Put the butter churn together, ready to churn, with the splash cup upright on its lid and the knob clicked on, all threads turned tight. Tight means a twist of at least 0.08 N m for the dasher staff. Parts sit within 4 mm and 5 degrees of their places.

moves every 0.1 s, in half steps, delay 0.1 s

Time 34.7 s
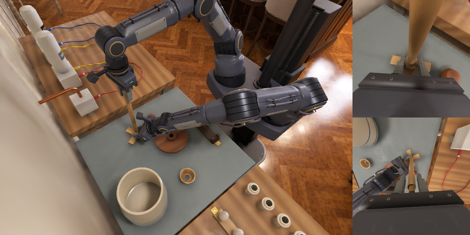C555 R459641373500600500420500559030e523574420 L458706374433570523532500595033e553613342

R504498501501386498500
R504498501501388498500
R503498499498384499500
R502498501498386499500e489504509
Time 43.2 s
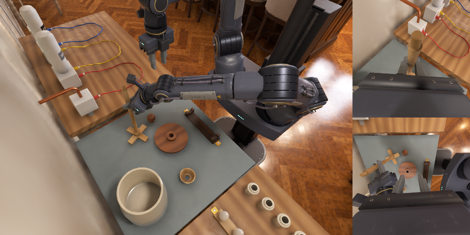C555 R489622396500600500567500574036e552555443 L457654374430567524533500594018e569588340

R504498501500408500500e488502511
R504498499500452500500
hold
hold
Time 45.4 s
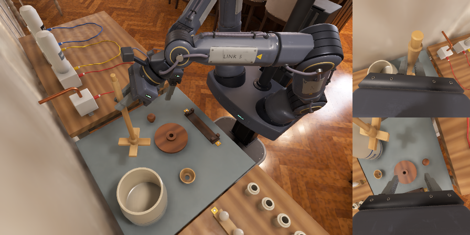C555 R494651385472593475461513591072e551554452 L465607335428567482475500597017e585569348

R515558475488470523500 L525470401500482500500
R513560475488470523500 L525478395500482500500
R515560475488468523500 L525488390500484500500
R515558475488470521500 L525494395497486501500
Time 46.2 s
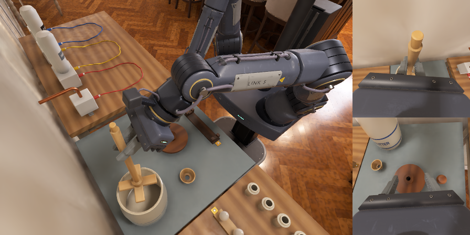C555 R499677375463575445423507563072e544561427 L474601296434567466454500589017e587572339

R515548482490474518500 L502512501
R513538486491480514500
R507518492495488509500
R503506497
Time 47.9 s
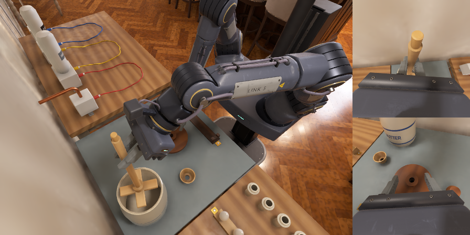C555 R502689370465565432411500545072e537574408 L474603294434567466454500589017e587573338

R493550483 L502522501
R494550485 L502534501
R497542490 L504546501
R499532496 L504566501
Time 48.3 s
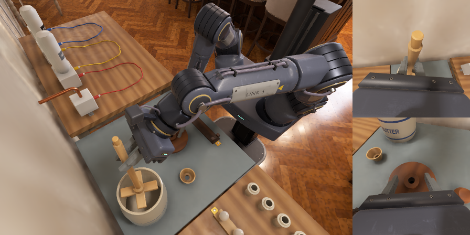C555 R500699367465564432411500545072e533584399 L474608294434567466454500589017e587573338

R500518500498500499460 L504584501
R501508503498500499460 L502600501
R502502501500500500460 L501604503
L501608503
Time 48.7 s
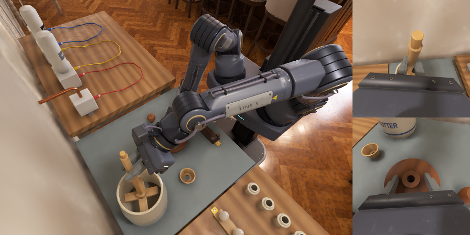C555 R500704366465564431411500545072e531589396 L474625293434567466453500589017e587574337

L503602503
R499498502500500500460 L503580503
R499498502500500500460 L503558503
R499498502500500500490 L501536503
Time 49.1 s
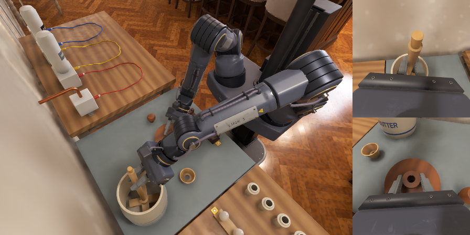C555 R500704366465564432411500545048e531589396 L474646294434567466454500589017e582577336

R502498501500500500490 L502524501
R502498501500500500490 L502508501
hold
hold
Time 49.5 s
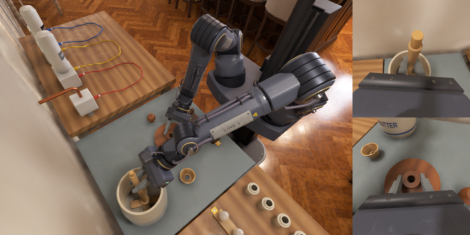C555 R500704366465564432411500545047e531589396 L474651294434567466454500589017e580579337

L502500501
Le500504494
hold
hold
hold
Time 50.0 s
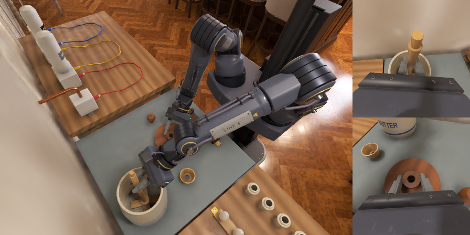C555 R500704366465564432411500545047e531589396 L474651294434567466454500589017e580579336

L504498501
L506496502
L506498502
L503500503500500500527
hold
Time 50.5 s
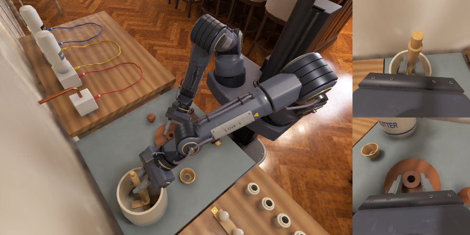C555 R500704366465564432411500545047e531589396 L475651293434567466453500589017e581578336

hold
hold
hold
hold
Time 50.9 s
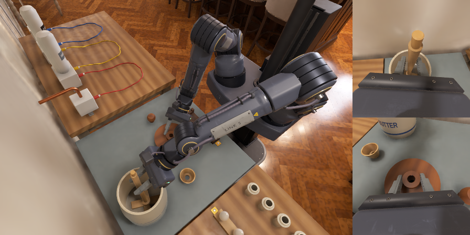C555 R500704366465564432411500545047e531589396 L475652294434567466453500589037e581578336

R502492501 L505498504
R500466500 L527498513
R499434496 L551500524500500500540
R494410481e540420558 L576504526500500500540
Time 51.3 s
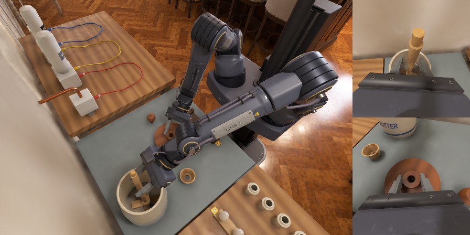C555 R500702366465565432411500545047e532587397 L476652294434567466454500589044e582577337

R489398465497502501500e546418569 L592514521500500500540
R484396452e541428573 L602526505501500498540
R484396448 L604538493501500498526
R483396446 L596546492501500498500
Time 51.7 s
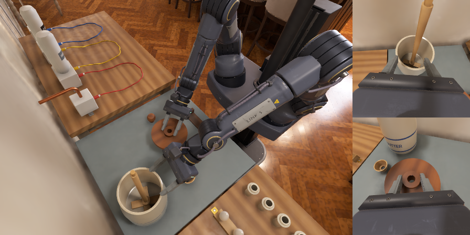C555 R498683360465564432411500546047e540570411 L494655298434567466454500589078e590568343

R484398446 L583552503501502498500
R484400448 L570556517501502496500
R483398450 L559560531
R482396447497502501500 L547566548501500496500
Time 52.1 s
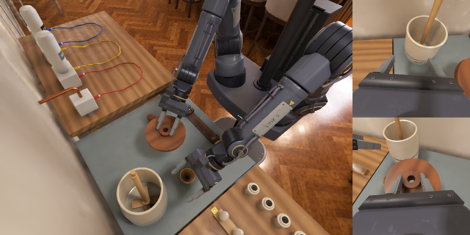C555 R495662348465564432411500546047e543561426 L511665298435568467454500589090e592566346

R483400450 L533568558
R486398447 L524576572501500498500e419536570
R483398450500500500500 L516576577501502498500e415546575
R484396448 L511568573e426546568
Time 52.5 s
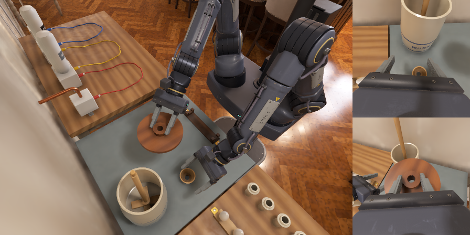C555 R491641337464564432412500547047e541559435 L519680310436570468455500589090e579570358

R483400446 L508552558501500498500
R485412440 L506528532
R483418433497502501500 L504510512
R479432425
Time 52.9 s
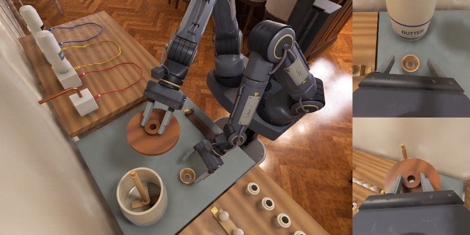C555 R487622326464564432412500547047e537561435 L520691321437571468455500589090e568577369

R477446418
R470460407
R468474407
R473490417
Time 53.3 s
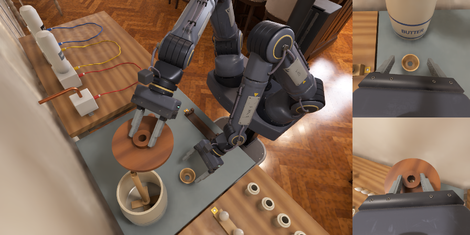C555 R482611309463564433412500548047e533568421 L520691321437571468455500589090e568577369

R479500436497502501500
R489508463 L501498503
R496512486
R500506500
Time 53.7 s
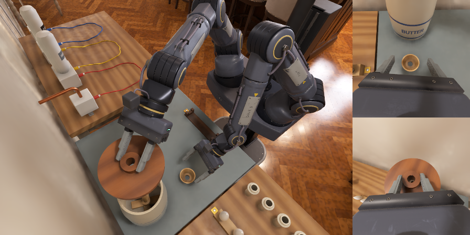C555 R477611295463564433413500549047e530578407 L520691321437571468455500589090e568577369

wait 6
R503496503
hold
hold
hold
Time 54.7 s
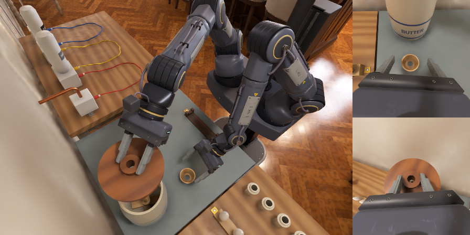C555 R477612295463563432413500549047e530579407 L520691321437571468455500589090e568577369

R502498501 L498512499
R500500500 L492526497
R498502499 L489544494
R498506499 L487552494
R500516500 L489552494
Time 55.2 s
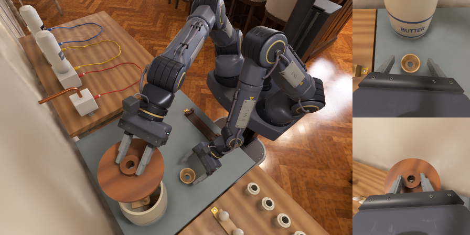C555 R477613294463563432413500549047e530579406 L519696321437571468455500589090e564582368

R501526503 L492542497
R501532504 L496530499
R501536504 L499520502498500499460
R501556503502500501500 L501508503498500499460
